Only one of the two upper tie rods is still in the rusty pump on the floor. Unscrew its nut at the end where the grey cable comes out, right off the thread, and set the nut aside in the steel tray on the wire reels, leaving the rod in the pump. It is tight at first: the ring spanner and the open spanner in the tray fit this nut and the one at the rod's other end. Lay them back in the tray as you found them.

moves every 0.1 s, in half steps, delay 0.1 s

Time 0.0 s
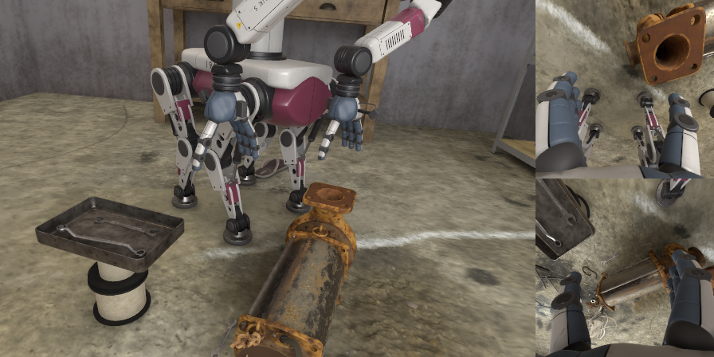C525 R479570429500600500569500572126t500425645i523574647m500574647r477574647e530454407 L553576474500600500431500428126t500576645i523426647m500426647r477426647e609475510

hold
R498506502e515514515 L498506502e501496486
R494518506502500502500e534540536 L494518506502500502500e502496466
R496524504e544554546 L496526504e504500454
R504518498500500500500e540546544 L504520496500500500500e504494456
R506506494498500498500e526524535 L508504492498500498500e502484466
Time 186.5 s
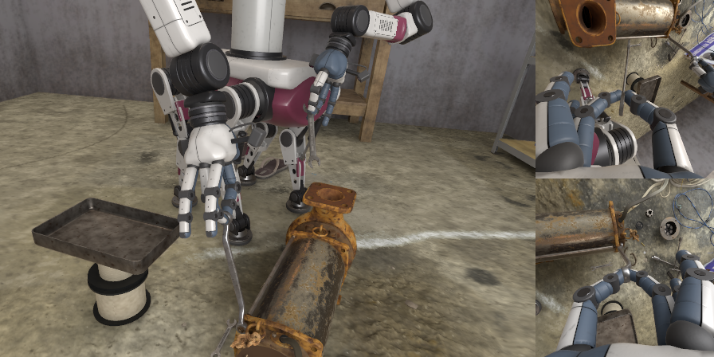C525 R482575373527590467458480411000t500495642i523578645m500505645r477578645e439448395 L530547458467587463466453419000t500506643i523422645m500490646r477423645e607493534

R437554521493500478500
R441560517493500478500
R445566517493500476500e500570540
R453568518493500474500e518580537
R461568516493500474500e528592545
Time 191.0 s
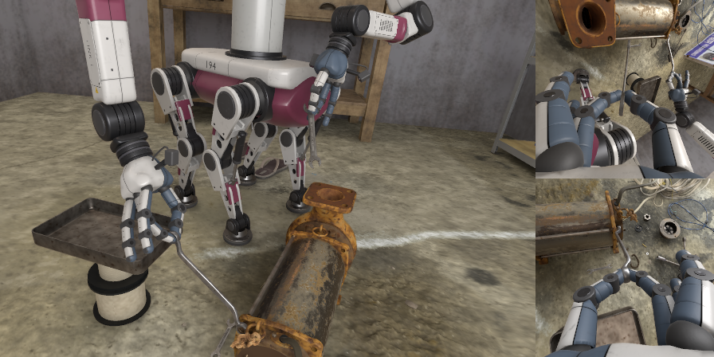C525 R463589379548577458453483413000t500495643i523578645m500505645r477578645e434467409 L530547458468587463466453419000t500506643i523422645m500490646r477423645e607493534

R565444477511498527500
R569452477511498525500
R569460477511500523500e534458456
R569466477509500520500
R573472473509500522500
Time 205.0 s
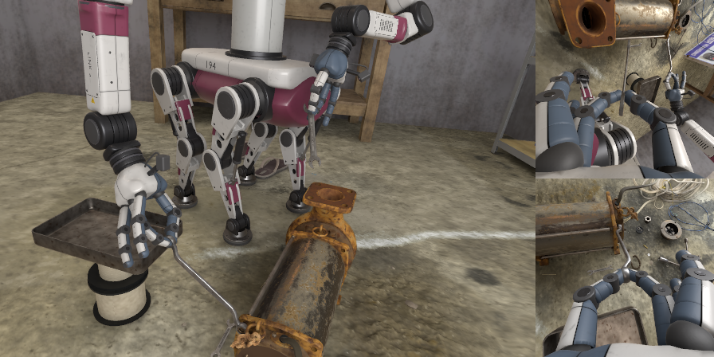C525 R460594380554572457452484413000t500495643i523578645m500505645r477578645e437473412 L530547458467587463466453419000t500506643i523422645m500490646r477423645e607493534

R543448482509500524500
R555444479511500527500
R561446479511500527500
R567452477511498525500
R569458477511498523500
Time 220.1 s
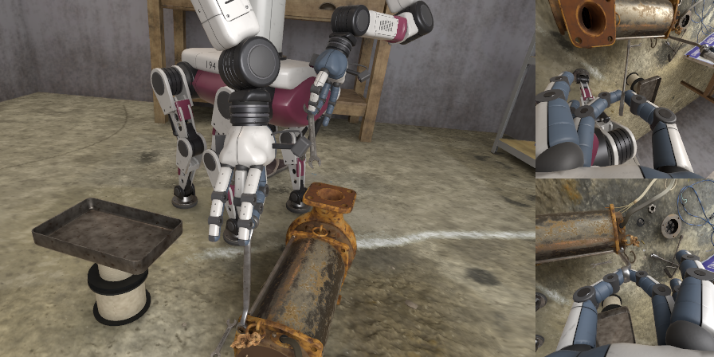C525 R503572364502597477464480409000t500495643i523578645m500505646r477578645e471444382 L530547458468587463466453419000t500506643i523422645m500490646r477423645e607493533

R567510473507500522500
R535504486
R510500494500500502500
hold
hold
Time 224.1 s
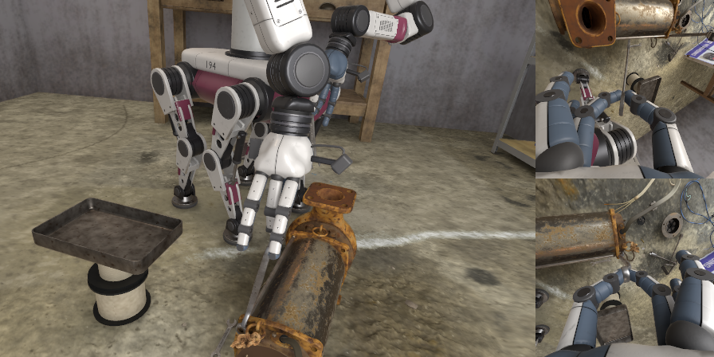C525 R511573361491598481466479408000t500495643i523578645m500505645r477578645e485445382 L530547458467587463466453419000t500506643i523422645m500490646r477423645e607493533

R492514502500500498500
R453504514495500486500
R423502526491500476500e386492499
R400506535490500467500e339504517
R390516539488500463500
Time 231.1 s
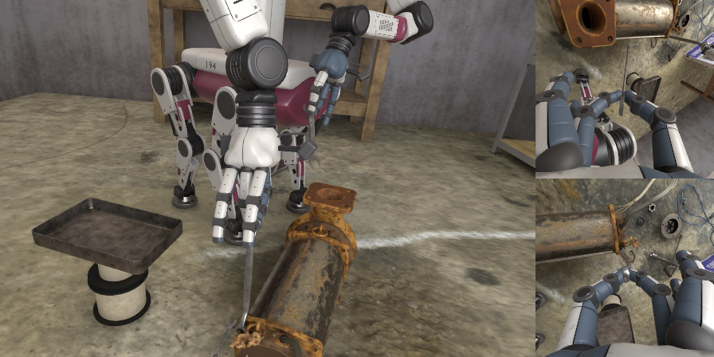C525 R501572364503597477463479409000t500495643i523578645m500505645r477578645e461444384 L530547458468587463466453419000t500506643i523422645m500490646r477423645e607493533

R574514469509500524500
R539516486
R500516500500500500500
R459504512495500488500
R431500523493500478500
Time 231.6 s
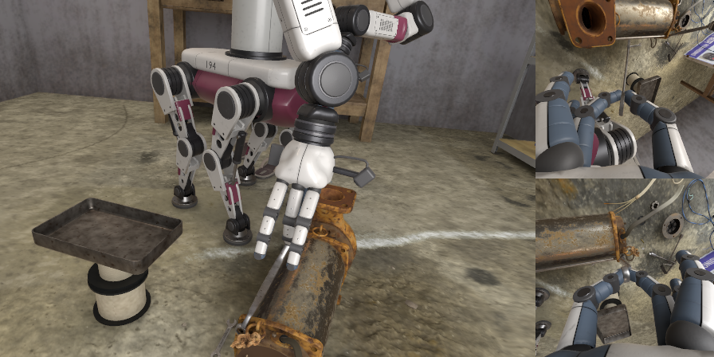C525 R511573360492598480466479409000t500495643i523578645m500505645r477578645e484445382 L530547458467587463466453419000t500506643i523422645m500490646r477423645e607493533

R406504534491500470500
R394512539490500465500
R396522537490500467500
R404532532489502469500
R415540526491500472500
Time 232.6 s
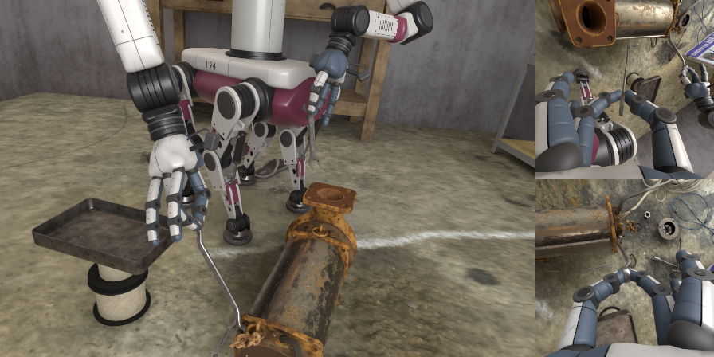C525 R470582375539584462456481412000t500495642i523578645m500505645r477578645e432455403 L530547458467587463466453419000t500506643i523422645m500490646r477423645e607493533

R453566518493500474500
R461568518493500476500
R471558517495500480500
R483530511497500488500
R500498502500500500500
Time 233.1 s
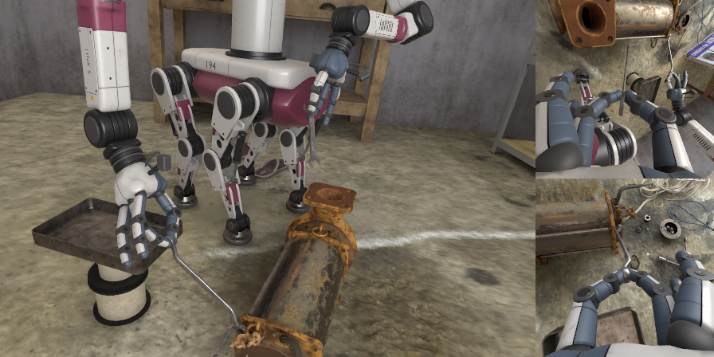C525 R459594379554572457452484414000t500495643i523578645m500505645r477578645e436473413 L530547458467587463466453419000t500506643i523422645m500490646r477423645e607493533

R520470493505500514500
R539450484509500524500
R551444480511500527500
R559446481511500525500
R563450479511498525500
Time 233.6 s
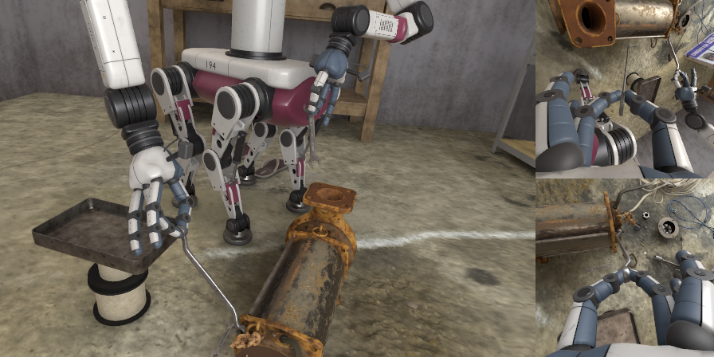C525 R469583376540583461455481413000t500495643i523578645m500505646r477578645e432456404 L530547458467587463466453419000t500506643i523422645m500490646r477423645e607493533

R565458477511498523500e528452455
R567464477509498522500
R569468475509500522500
R575474473511500525500
R582478470511498529500
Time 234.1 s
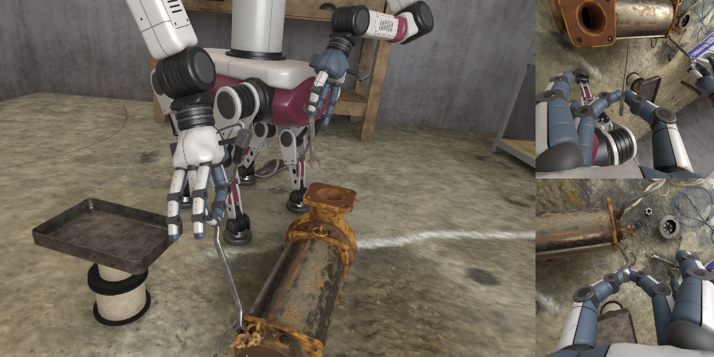C525 R486573370521593470459480411000t500495643i523578645m500505646r477578645e443446391 L530547458468587463466453419000t500506643i523422645m500490646r477423645e607493533

R592486464513498531500
R602496459512500535500e654492453
R602504457510500535500e666502470
R590510464511500531500e649512489
R561514475507500520500
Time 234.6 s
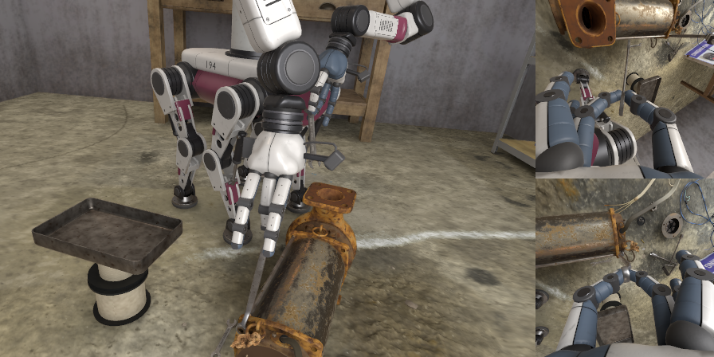C525 R510573361493598481465480409000t500495643i523578645m500505645r477578645e480444382 L530547458467587463466453419000t500506643i523422645m500490646r477423645e607493533

R527518489504500510500
R488514501498500498500
R451504514493500486500
R419500526489500475500
R396506535490500467500e343502519
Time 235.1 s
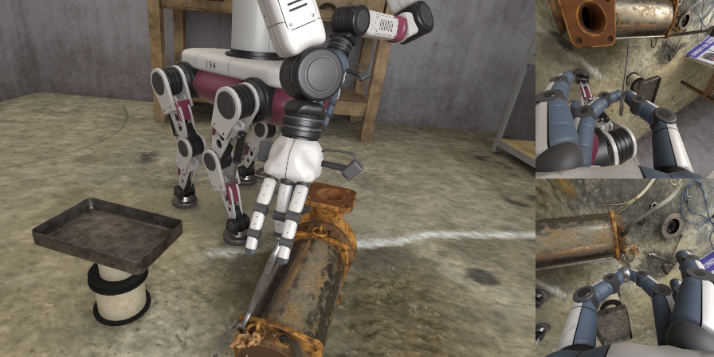C525 R508573362495598479465479409000t500495642i523578645m500505645r477578645e481445382 L530547458467587463466453419000t500506643i523422645m500490646r477423645e607493533

R392516537488500463500
R396528533488500467500
R405536530489500471500
R417542524491500474500
R427546521493500476500
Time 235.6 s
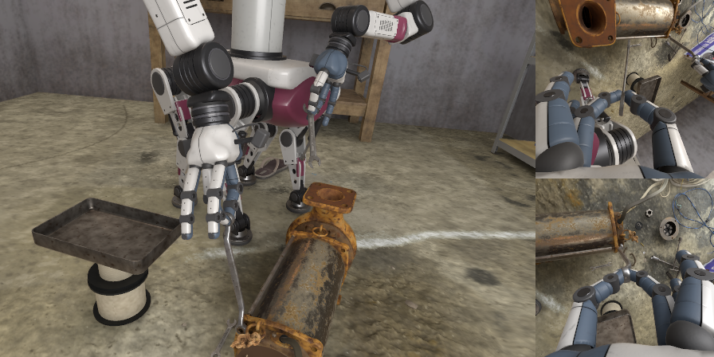C525 R485574371523592468459480411000t500495642i523578645m500505645r477578645e444446391 L530547458467587463466453419000t500506643i523422645m500490646r477423645e607493534

R437548519493500478500
R441554517493500480500
R443560517493500478500
R447564518493500476500e508570536
R453568518493500476500
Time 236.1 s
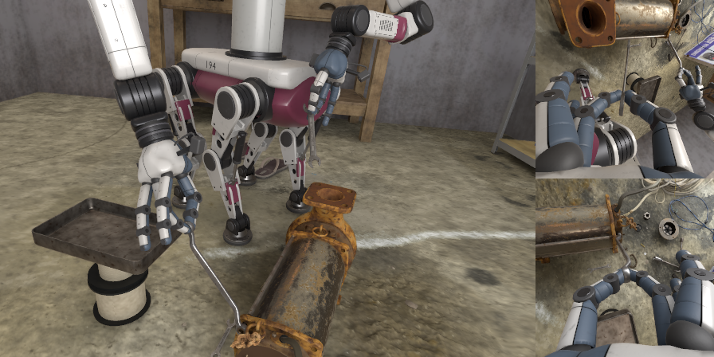C525 R468584376542582461455482413000t500495642i523578645m500505645r477578645e432456404 L530547458467587463466453419000t500506643i523422645m500490646r477423645e607493533

R463568516491500476500
R477556513495500482500
R496532506
hold
hold
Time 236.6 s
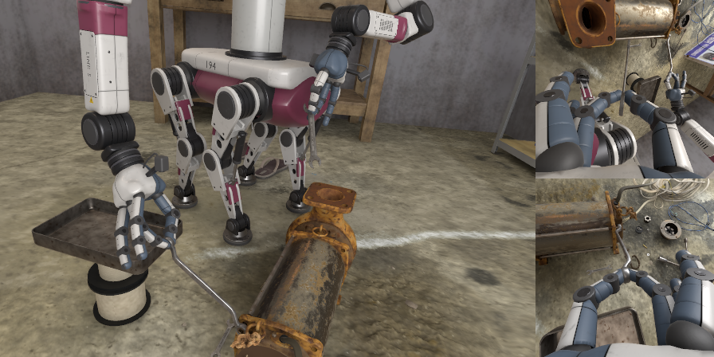C525 R459594379554572457453484413000t500495642i523578645m500505645r477578645e437473413 L530547458468587463466453419000t500506643i523422645m500490646r477423645e607493533

hold
R510502498496500490500
R510496498493500480500
R508492498493500478500
R508486496495500480500
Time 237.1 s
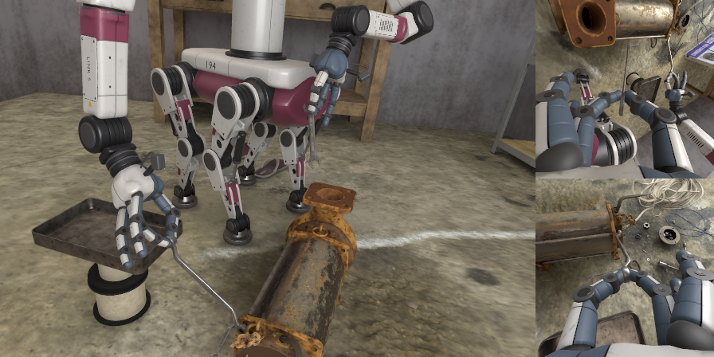C525 R460593379560566455451485414000t500495642i523578645m500505645r477578645e437476415 L530547458467587463466453419000t500506643i523422645m500490646r477423645e607493533

R516476493500500496500
R529466489505500514500
R541454484509500526500
R549452482512500533500
R551456482512498533500
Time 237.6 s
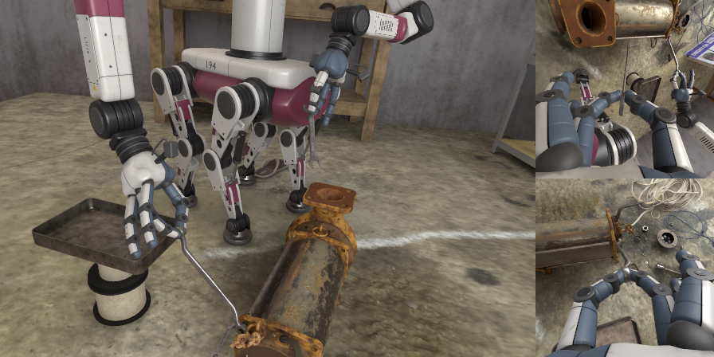C525 R466585376553573456451484414000t500495642i523578645m500505646r477578645e434466409 L530547458467587463466453419000t500506643i523422645m500490646r477423645e607493533

R551460484513498531500
R551466484511498527500
R549472486511498525500
R547476486511498525500
R549478484511500527500
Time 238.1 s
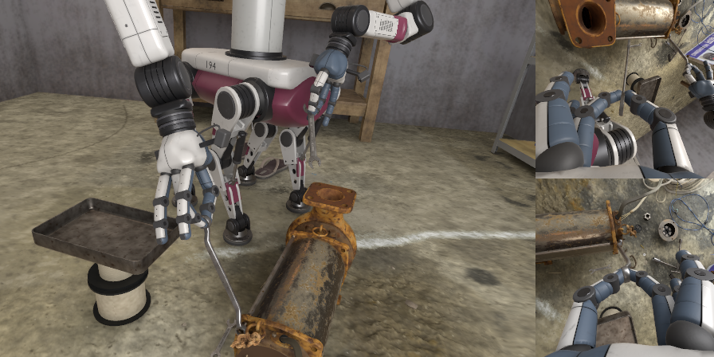C525 R480576372529589466457481412000t500495642i523578645m500505646r477578645e436449397 L530547458468587463466453419000t500506643i523422645m500490646r477423645e607493533

R551480482511500529500
R553484480511500531500
R559486477512498533500
R563490475514498537500
R567494471514500539500e628494464
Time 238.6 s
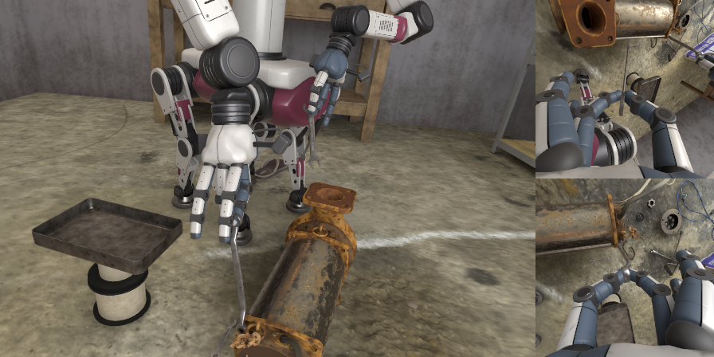C525 R492572367506597476463480409000t500495642i523578645m500505646r477578645e451444387 L530547458468587463466453419000t500506643i523422645m500490646r477423645e607493533

R567498471512500539500
R565502473512500537500
R563506473510500535500
R559510477510500533500
R545512484509500526500
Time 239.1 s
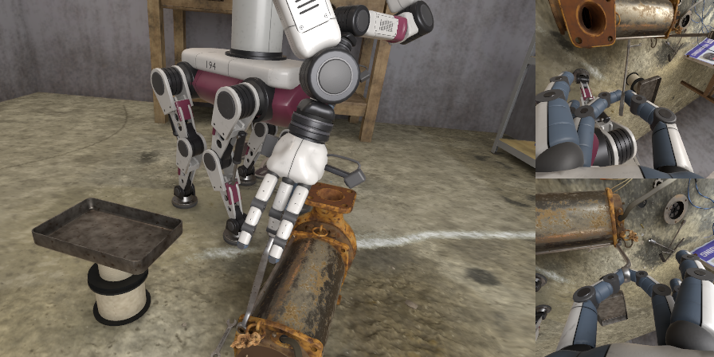C525 R510573360472595489470480407000t500495642i523578645m500505646r477578645e489448383 L530547458467587463466453419000t500506643i523422645m500490646r477423645e607493533

R522516495
R496514502498500500500
R470506509493500486500
R449502514489500475500
R435500521488498467500
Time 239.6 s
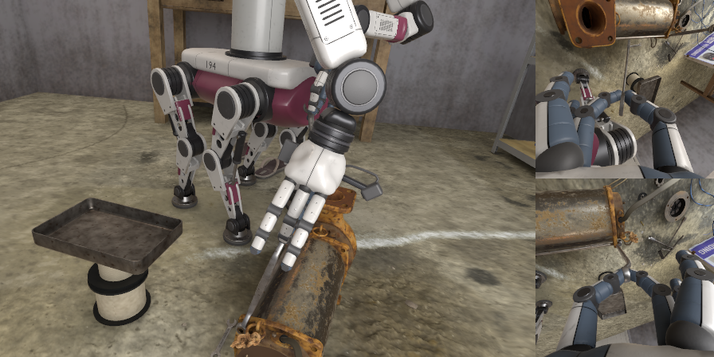C525 R510573360472595488470479407000t500495642i523578645m500505646r477578645e492450384 L530547458467587463466453419000t500506643i523422645m500490646r477423645e607493533

R429504525488500463500
R427510529488500461500
R429516529488500461500
R431522527488500461500
R433526523488500461500
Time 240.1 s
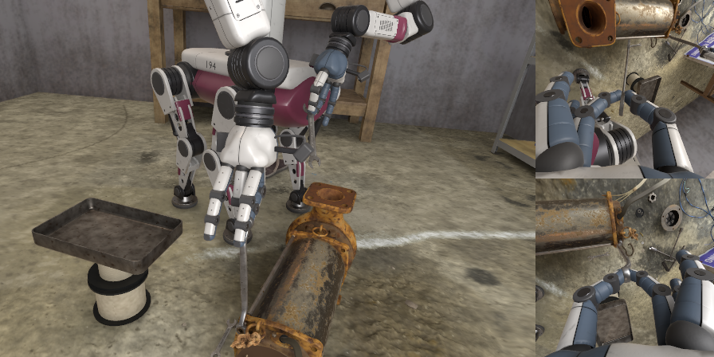C525 R492572367506597475463479410000t500495642i523578645m500505646r477578645e457443385 L530547458467587463466453419000t500506643i523422645m500490646r477423645e607493533

R439530521488500463500
R445532517488500465500
R451534514490498467500
R455534512491498470500
R459536512491500472500
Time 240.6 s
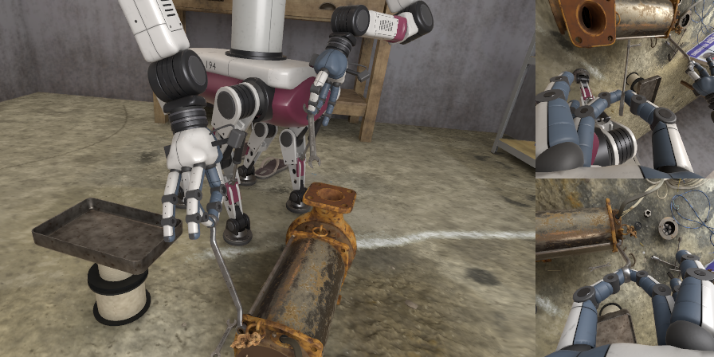C525 R479576372530589466458480412000t500495642i523578645m500506646r477578645e438449396 L530547458467587463466453419000t500506643i523422645m500490646r477423645e607493533

R461540514489500469500
R461544516488500467500
R461550518488500465500
R463554516488500463500
R467554514490500463500
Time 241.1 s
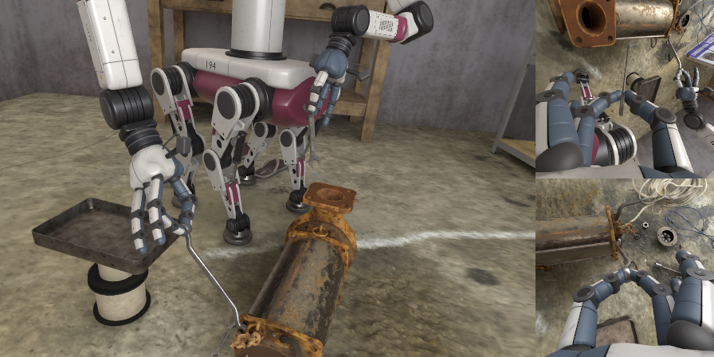C525 R465586376555572456452484414000t500495642i523578645m500506646r477578645e433465409 L530547458467587463466453419000t500506643i523422645m500490646r477423645e607493533

R475552513490500467500
R490538510493500480500
R506520506496500490500
hold
hold
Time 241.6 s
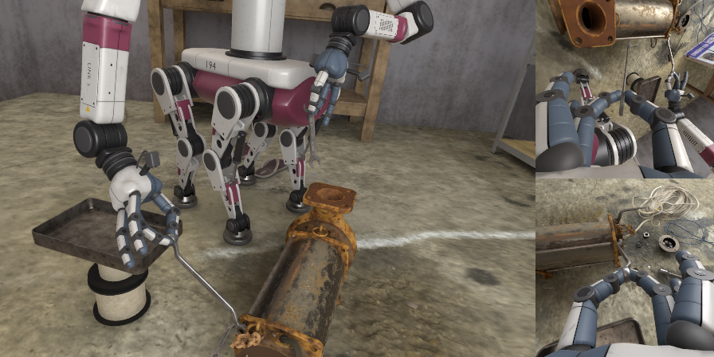C525 R461592379565560453450487414000t500495642i523578645m500505646r477578645e438480419 L530547458468587463466453419000t500506643i523422645m500490646r477423645e607493533

R506502498
R502494498502500500500
R512482495506500510500e471452469
R527468489509500520500
R539456486511500529500
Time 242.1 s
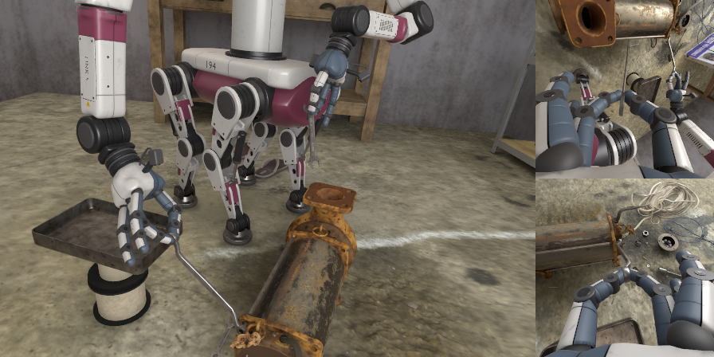C525 R462589378561564454450486414000t500495642i523578645m500505646r477578645e436476417 L530547458467587463466453419000t500506643i523422645m500490646r477423645e607493533

R547454484512500533500
R549458484512498533500
R549462486513498529500
R547468486513498527500
R547472488511498525500
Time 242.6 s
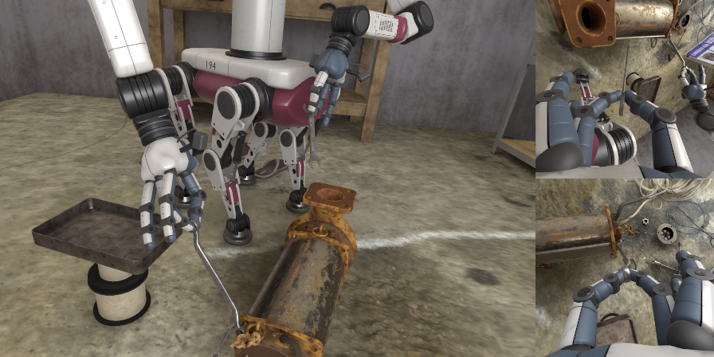C525 R474578373538584462455481413000t500495642i523578645m500505646r477578645e431453403 L530547458467587463466453419000t500506643i523422645m500490646r477423645e607493533

R547476488511498525500
R545478484511500527500
R549480482511500529500
R551484482511500529500
R555486479512500533500
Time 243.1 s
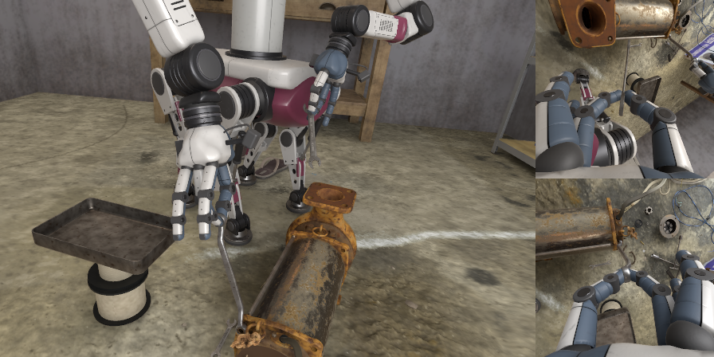C525 R485573370520593470460480411000t500495642i523578645m500505646r477578645e440447394 L530547458467587463466453419000t500506643i523422645m500490646r477423645e607493533

R563488477514500537500
R567492473514500539500
R567496473512500539500
R565502473512500539500
R565506473512500537500
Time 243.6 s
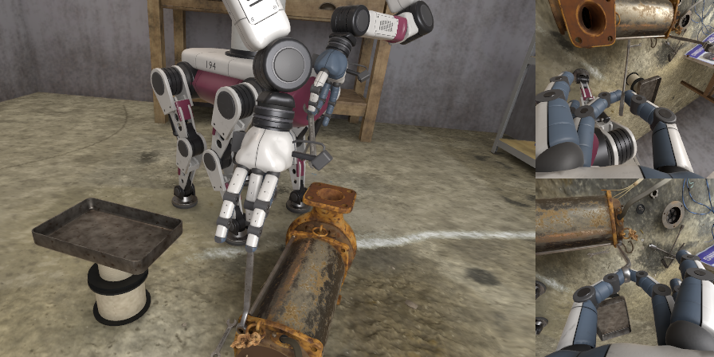C525 R503572363485598483467479408000t500495642i523578645m500505646r477578645e472446383 L530547458468587463466453419000t500506643i523422645m500490646r477423645e607493533

R561508477512500533500
R551510482511500529500
R528514493505500516500
R504516502
R478508507494498490500
